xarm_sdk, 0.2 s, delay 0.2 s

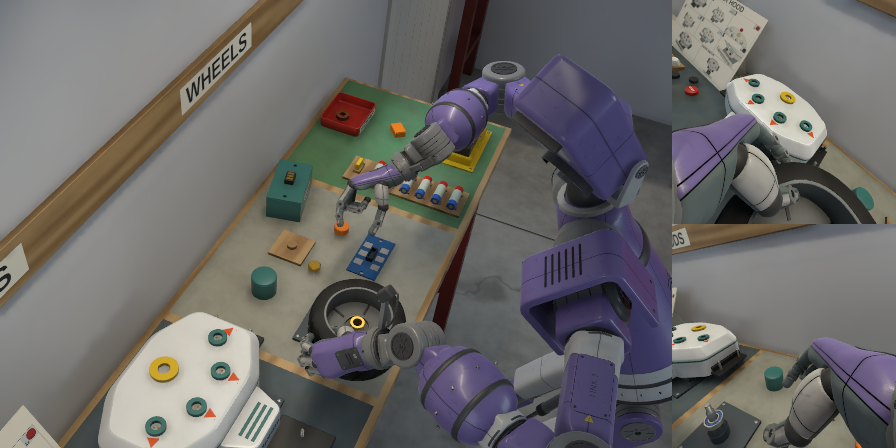R 471 -71 1021, 9 61 -79, 100 -3 9, 33, tips 15 14 125, 15 79 125, 6 43 74, -10 40 66. L 478 250 1057, 34 -71 -62, -77 -59 25, 23, tips 15 -29 123, 23 -64 125, 4 -69 125, -13 -69 121. Base. Camera 369 1076 2149, 9 -71 -70, -98 -19 7
right.set_servo_cartesian([470.9, -71.4, 1020.6, 173.5, -37.7, 92.4])
right.set_gripper_position(289)
right.move_thumb(15.1, 13.7, 124.6)
right.move_index(14.8, 79.3, 125.1)
right.move_middle(5.9, 43.4, 74.0)
right.move_ring(-9.9, 40.2, 66.1)
left.set_servo_cartesian([478.3, 250.0, 1057.1, 157.8, -47.9, -35.6])
left.set_gripper_position(203)
left.move_thumb(15.5, -28.7, 123.4)
left.move_index(22.5, -64.1, 125.1)
left.move_middle(3.9, -69.2, 125.1)
left.move_ring(-12.8, -68.8, 120.8)
base.move(0.0, 0.0, 0.0)

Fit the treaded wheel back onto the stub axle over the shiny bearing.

right.set_servo_cartesian([492.3, -143.1, 1021.4, 172.3, -20.2, 113.7])
right.set_gripper_position(287)
right.move_thumb(15.2, 13.3, 124.6)
right.move_index(14.8, 78.7, 125.1)
right.move_middle(5.8, 43.5, 74.0)
right.move_ring(-9.8, 40.2, 66.2)
left.set_servo_cartesian([514.8, 168.2, 1056.0, 157.4, -45.9, -35.2])
left.set_gripper_position(70)
left.move_thumb(27.8, -77.8, 93.3)
left.move_index(19.2, -32.5, 109.0)
left.move_middle(4.6, -48.4, 115.3)
left.move_ring(-12.5, -60.7, 117.9)
base.move(0.1, 0.0, 0.0)
